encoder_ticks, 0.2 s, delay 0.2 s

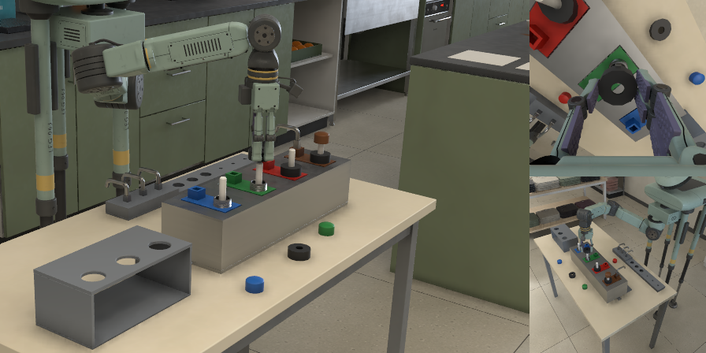R joints 60 108 -75 89 -72 104 -15, 732 -115 207, 0 0 -100, 75 -66 0, 46. Torso joints 597. Base. Camera 1715 -1606 753, -51 79 -32, 83 56 5
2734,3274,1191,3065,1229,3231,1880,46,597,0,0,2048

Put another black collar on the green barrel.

2738,3255,1174,3083,1213,3211,1885,37,597,0,0,2048
